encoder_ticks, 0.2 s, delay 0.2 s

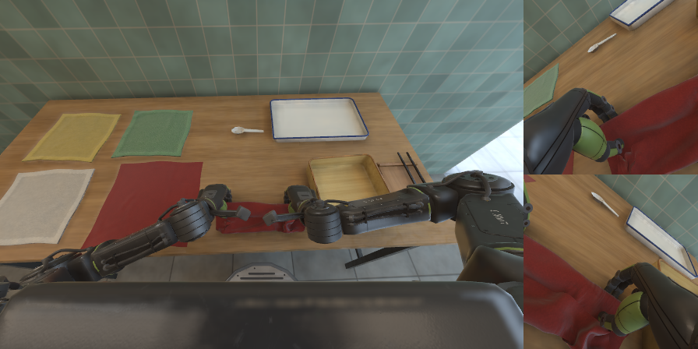R joints 58 41 -103 136 9 -89 102, 326 -88 16, 3 8 -100, 100 3 4, 27, tips 15 25 124, 24 68 125, 6 66 126, -10 40 67, -22 40 59. L joints 15 39 -57 138 0 -90 70, 330 111 18, 3 -9 -100, -100 -3 -3, 30, tips 15 -23 125, 24 -69 126, 6 -68 126, -10 -40 66, -22 -39 59. Torso joints 441. Base. Head 0 57. Camera 91 0 577, 54 0 -84, 0 -100 0
2703,2509,878,3599,2152,1038,3205,27,15,25,124,24,68,125,6,66,126,-10,40,67,-22,40,59,2222,2495,1399,3614,2050,1026,2841,30,15,-23,125,24,-69,126,6,-68,126,-10,-40,66,-22,-39,59,441,0,0,2048,2047,2699

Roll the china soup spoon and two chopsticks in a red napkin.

2700,2508,875,3601,2147,1034,3207,14,15,32,124,24,62,125,6,57,125,-10,40,67,-21,40,59,2216,2494,1395,3616,2042,1025,2843,12,15,-32,124,24,-57,125,6,-58,125,-10,-40,66,-22,-40,59,441,0,0,2048,2047,2699
